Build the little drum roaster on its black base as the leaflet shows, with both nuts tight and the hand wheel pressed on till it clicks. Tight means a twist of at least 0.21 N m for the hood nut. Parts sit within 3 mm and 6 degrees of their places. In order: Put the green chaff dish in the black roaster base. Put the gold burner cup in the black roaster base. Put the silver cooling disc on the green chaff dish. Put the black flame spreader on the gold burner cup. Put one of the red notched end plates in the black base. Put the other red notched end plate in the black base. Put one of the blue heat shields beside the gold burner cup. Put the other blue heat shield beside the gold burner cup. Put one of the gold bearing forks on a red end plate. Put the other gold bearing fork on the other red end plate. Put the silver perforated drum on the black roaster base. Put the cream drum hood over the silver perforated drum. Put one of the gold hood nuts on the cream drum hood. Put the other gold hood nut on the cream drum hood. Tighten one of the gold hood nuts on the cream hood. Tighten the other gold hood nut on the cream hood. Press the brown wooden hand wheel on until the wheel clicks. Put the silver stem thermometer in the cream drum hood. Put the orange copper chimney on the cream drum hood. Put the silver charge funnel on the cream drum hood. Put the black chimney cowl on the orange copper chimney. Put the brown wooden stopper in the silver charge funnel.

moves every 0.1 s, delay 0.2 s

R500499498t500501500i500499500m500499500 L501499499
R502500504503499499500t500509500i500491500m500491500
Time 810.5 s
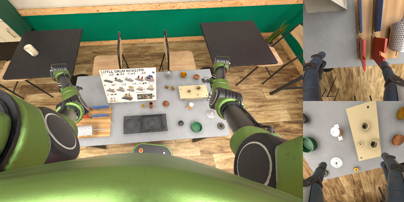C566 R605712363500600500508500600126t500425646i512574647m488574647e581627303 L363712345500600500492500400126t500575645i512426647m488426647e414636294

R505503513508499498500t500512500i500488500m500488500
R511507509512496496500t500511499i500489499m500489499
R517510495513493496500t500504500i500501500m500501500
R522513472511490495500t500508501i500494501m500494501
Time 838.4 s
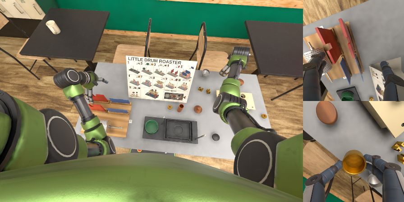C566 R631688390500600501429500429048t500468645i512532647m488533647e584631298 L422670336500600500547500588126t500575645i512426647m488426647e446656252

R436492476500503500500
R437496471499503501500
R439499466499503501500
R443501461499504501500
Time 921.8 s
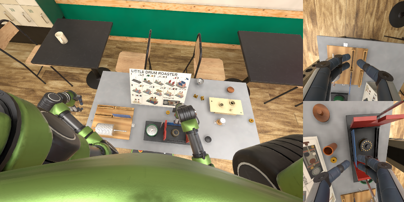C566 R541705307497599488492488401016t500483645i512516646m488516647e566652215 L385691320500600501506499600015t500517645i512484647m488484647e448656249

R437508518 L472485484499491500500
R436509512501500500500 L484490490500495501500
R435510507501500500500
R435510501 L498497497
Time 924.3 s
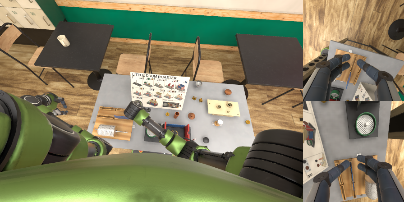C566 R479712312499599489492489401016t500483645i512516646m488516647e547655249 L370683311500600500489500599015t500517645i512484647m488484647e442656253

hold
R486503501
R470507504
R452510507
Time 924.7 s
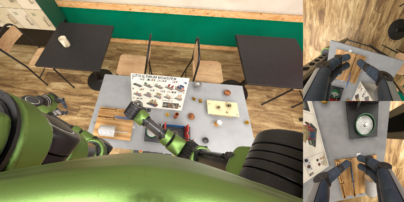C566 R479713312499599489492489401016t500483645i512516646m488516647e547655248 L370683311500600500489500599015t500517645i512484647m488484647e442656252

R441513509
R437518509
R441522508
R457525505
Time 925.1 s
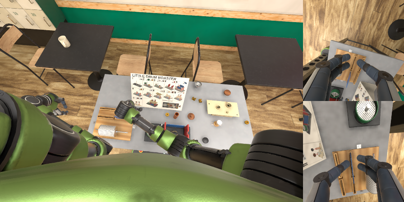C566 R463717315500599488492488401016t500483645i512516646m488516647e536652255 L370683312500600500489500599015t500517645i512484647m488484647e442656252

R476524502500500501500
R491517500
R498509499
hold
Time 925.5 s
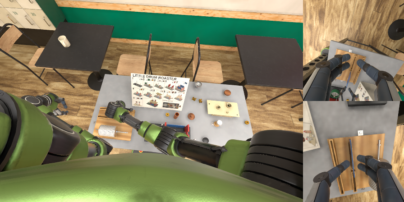C566 R450725316500599488492488401016t500483645i512516646m488516647e522645262 L370683311500600500489500599015t500517645i512484647m488484647e443656252

hold
hold
hold
hold
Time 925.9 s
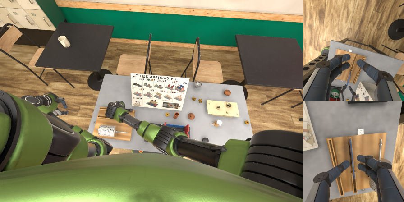C566 R449726316499599488492488401016t500483645i512516646m488516647e520644263 L370683311500600500489500599015t500517645i512484647m488484647e442656252

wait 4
R502499499
hold
hold
hold
R501506499
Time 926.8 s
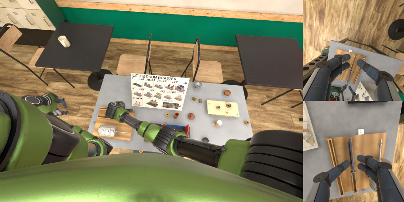C566 R450726316499599488492488401016t500483645i512516646m488516647e520644263 L370683311500600500489500599015t500517645i512484647m488484647e442656252

R501514499
R501521498
R501524498
R501520498
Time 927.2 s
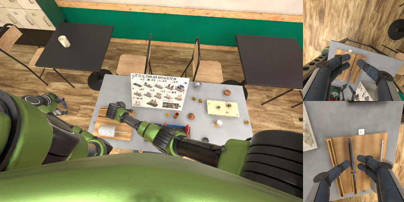C566 R450729316499599488492488401016t500483645i512516646m488516647e519644263 L370683311500600500489500599015t500517645i512484647m488484647e442656252

R501515499
hold
hold
hold
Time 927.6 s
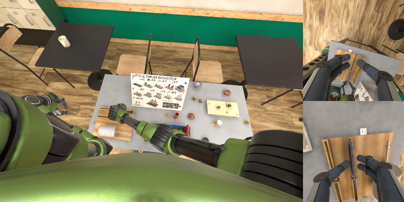C566 R450736316499599488492488401016t500483645i512516646m488516647e517642265 L370683311500600500489500599015t500517645i512484647m488484647e442656252

hold
Rt500503500i500496500m500496500
Rt500504500i500495500m500495500
Rm500495500
Rt500504500i500495500m500495500
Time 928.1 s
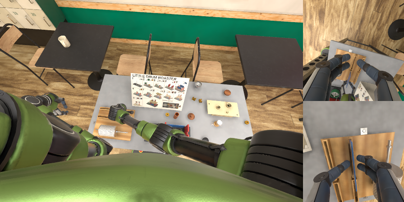C566 R450736316499599488492488401013t500484645i512515647m488515647e516642265 L370683311500600500489500599015t500517645i512484647m488484647e442656252

Rt500504500i500495500m500495500
Rt500504500i500495500m500495500
Rt500504500i500495500m500495500
Rt500500501i500498500m500498500
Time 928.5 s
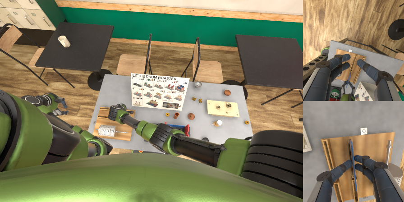C566 R450736316499599488492488401003t500489645i512509647m488509647e516642265 L370683311500600500489500599015t500517645i512484647m488484647e442656252

Rt500505498i500496498m500496498
Rt500511494i500492495m500492495
R501497499t500515491i500489494m500489494
R501484499t500514493
R503471496m500489495
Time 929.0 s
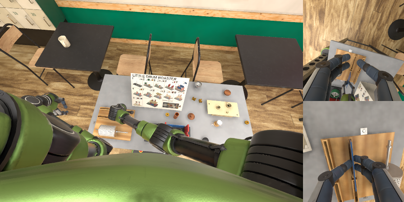C566 R450736316499599488492488401000t500491645i512507646m488507646e516642265 L370683311500600500489500599015t500517645i512484647m488484647e442656252

R514465485i500489495
R529468471
R542478459500500499500
R549487453
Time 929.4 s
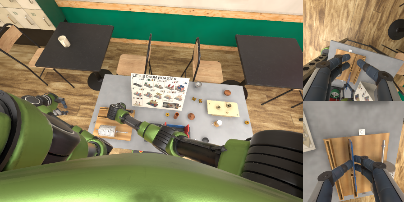C566 R451729315499599489492489401000t500492644i512506646m488506646e521645262 L370683311500600500489500599015t500517645i512484647m488484647e443656252

R552494451500500498500
R554497451
R554497452499500498500
R556497453
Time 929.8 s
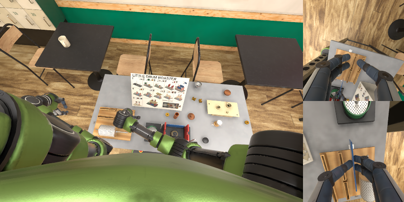C566 R465724302500599489492489401000t500492644i512506646m488506646e539653250 L370683311500600500489500599015t500517645i512484647m488484647e442656252

R556498455
R558498456499500499500
R558498457499500498500
R559498458
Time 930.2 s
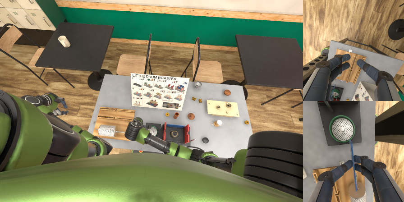C566 R483723287501599489491489401000t500492644i512506646m488506646e559656240 L370683312500600500489500599015t500517645i512484647m488484647e442656252

R560498460
R561497462500500499500
R563497465
R564497467500500498500
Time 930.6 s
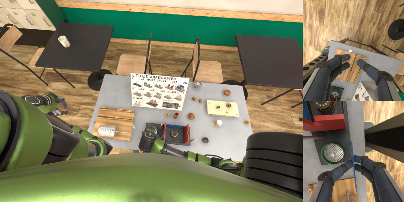C566 R502723273502599488491488401000t500492644i512506646m488506646e579654232 L370683312500600500489500599015t500517645i512484647m488484647e442656253

R565498471
R566498475
R563498487
R559498498499500500500
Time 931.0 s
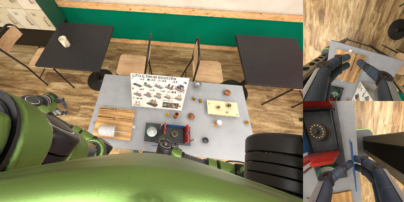C566 R523722263504599489491489401000t500492644i512506646m488506646e600646227 L369683312500600500489500599015t500517645i512484647m488484647e441656253

R545499512
R528502523
R514504534
R507509534
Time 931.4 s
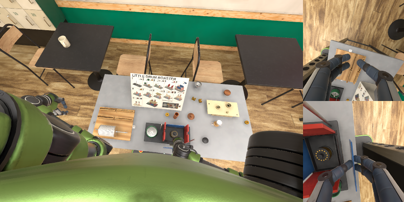C566 R542721261504599487491488401000t500492644i512506646m488506646e609636211 L369683312500600500489500599015t500517645i512484647m488484647e441656252

R505516527
R504518516
R503513508
R502506503
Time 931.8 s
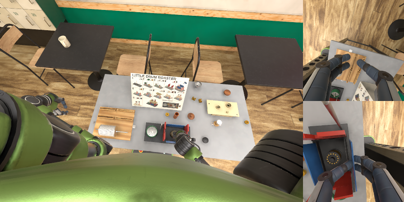C566 R546724272504599487491488401000t500492644i512506646m488506646e592639197 L370683312500600500489500599015t500517645i512484647m488484647e442656253

hold
hold
hold
hold
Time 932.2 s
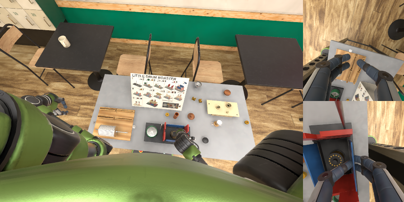C566 R546728274504599487491488401000t500492644i512506646m488506646e588640196 L369683312500600500489500599015t500517645i512484647m488484647e441656253

hold
hold
hold
hold
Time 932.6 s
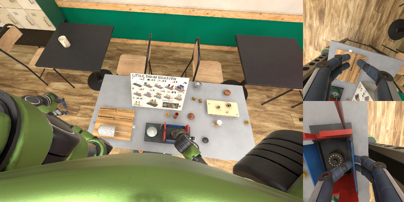C566 R547728274504599488491488401000t500492644i512506646m488506646e589640197 L370683312500600500489500599015t500517645i512484647m488484647e442656253

hold
R500500500
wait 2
R500501500
R501502500500500501500
R501503500500500502500
R501503500
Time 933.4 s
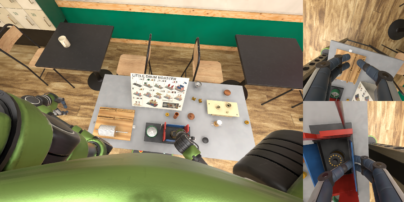C566 R547728274504599488491488401000t500492644i512506646m488506646e588640197 L369683312500600500489500599015t500517645i512484647m488484647e442656253

R501503500
R500504500
R500504500
R499504500
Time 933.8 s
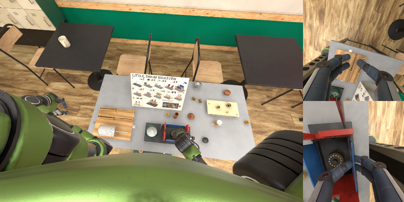C566 R547729274503599488491488401000t500492644i512506646m488506646e587640196 L369683312500600500489500599015t500517645i512484647m488484647e442656253

R498503500
R497502500
R498501500500500501500
R499502500500500502500
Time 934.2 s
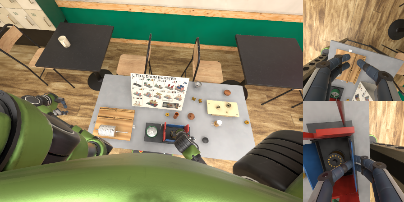C566 R546730274503599488491488401000t500492644i512506646m488506646e587641196 L369683312500600500489500599015t500517645i512484647m488484647e442656253

R501503499
R502504499500501503500
R502505499501500503500
R503506499501500503500
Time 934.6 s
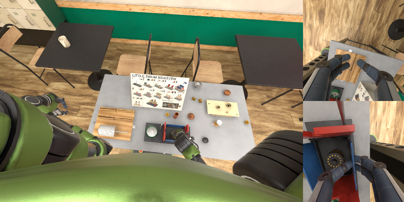C566 R546731274501599487491488401000t500492644i512506646m488506646e586641196 L369683312500600500489500599015t500517645i512484647m488484647e441656253

R502506499
R502506499500500502500
R502505500
R501504500
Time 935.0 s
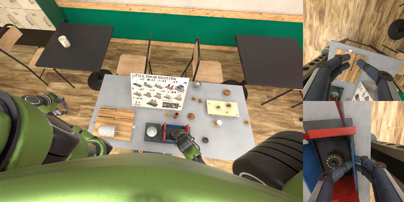C566 R547733274498599488492488401000t500492644i512506646m488506646e583640194 L369683312500600500489500599015t500517645i512484647m488484647e442656253

hold
hold
hold
R500501499t500510496i500491497m500490496
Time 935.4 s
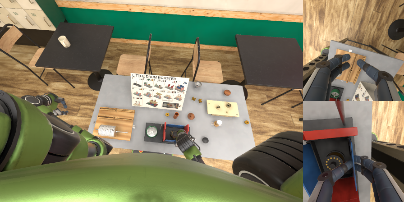C566 R547735274497599488492488401000t500492644i512506646m488506646e582641193 L369683312500600500489500599015t500517645i512484647m488484647e442656253

Rt500504499i500497499m500496499
Rt500499500i500501500m500501500
R500500500t500498500i500502500m500502500
Rt500497500i500503500m500503500
Rt500496500i500504500m500504500
Rt500488500i500512500m500513500
Ri500512500
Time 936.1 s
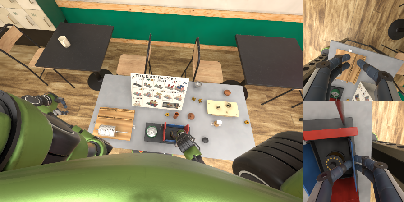C566 R547735274497599488492488401003t500488645i512509646m488509646e582641193 L369683312500600500489500599015t500517645i512484647m488484647e442656253

hold
Rt500497500m500505500
R501498499t500499500m500502500
R501486501t500499501i500501500
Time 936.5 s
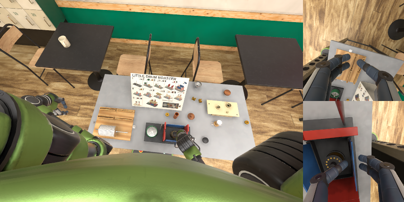C566 R547735274497599488492488401026t500478645i512521646m488521646e582641193 L369683312500600500489500599015t500517645i512484647m488484647e442656253

R501472504500501500500
R503468521501503500500
R507474541501506500500
R512484559501508499500
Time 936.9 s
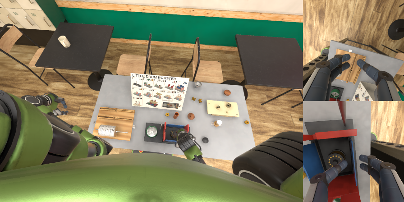C566 R547728276497599488491488401029t500476646i512522646m488522646e580640192 L369683312500600500489500599015t500517645i512484647m488484647e441656253

R516491568501509499500
R519496570501509499500
R523497570502509499500
R526498569502509499500
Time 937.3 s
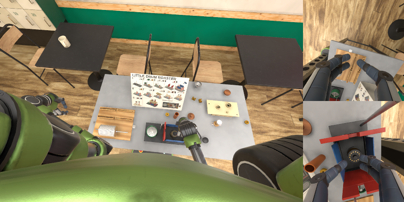C566 R550724294496599489482489402029t500476646i512522646m488522646e569646199 L370683312500600500489500599015t500517645i512484647m488484647e442656253

R529498567502510499500
R531498565502510499500
R534498564502510499500
R537498563502509498500
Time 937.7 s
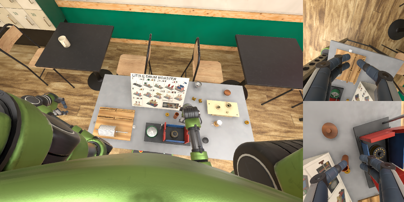C566 R558724316496600491472490405029t500476646i512522646m488522646e560653217 L370683312500600500489500599015t500517645i512484647m488484647e442656253

R539498561502509498500
R542498559502509498500
R544498557502509499500
R546502555502510499500
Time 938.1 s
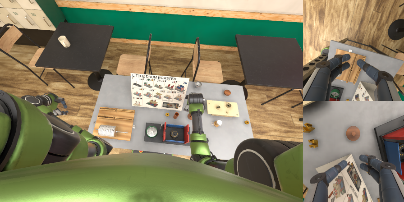C566 R572724340496600493460492408029t500476646i512522646m488522646e559656242 L370683311500600500489500599015t500517645i512484647m488484647e442656252

R547508552502509498500
R544522545502508498500
R538535536502507498500
R526540523501505499500
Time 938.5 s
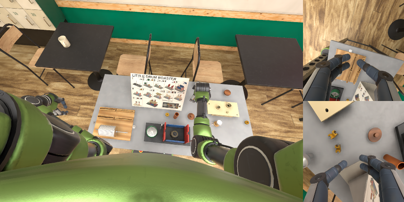C566 R584725356497600495452494413029t500476646i512522646m488522646e562654257 L369683311500600500489500599015t500517645i512484647m488484647e442656252

R514537512
R505525503
hold
R500504498
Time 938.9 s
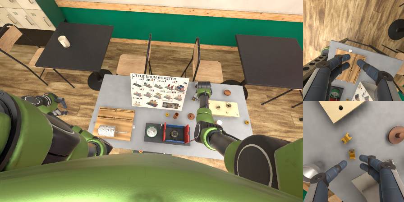C566 R592738364497600495447495415029t500476646i512522646m488522646e566650272 L369683311500600500489500599015t500517645i512484647m488484647e441656252

hold
hold
hold
hold
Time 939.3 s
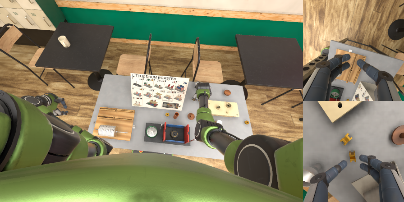C566 R593740364498600496447495415029t500476646i512522646m488522646e567649274 L369683311500600500489500599015t500517645i512484647m488484647e442656252

hold
hold
R500507499
R500514499
R501521500
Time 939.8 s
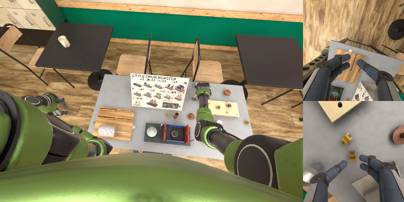C566 R593740364498600496447495415029t500476646i512522646m488522646e567649274 L369683311500600500489500599015t500517645i512484647m488484647e442656252

R501523501
R501521500
R500515499
R500508498
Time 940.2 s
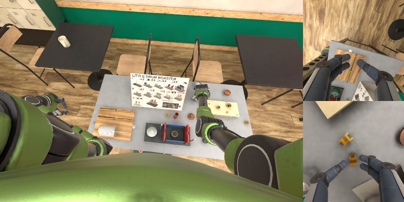C566 R593747365497600496447495415029t500476646i512522646m488522646e568647278 L369683311500600500489500599015t500517645i512484647m488484647e442656252

hold
hold
hold
hold
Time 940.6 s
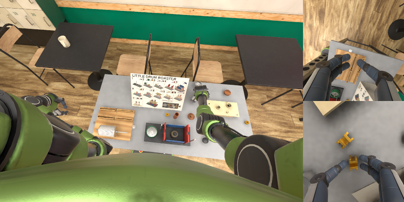C566 R593750364498600496447495415029t500476646i512522646m488522646e568646281 L369683311500600500489500599015t500517645i512484647m488484647e442656252

Rt500505500i500497500m500496500
Ri500496500
Rt500505500m500496500
Rt500505500i500496500m500495500
Rt500505500i500496500
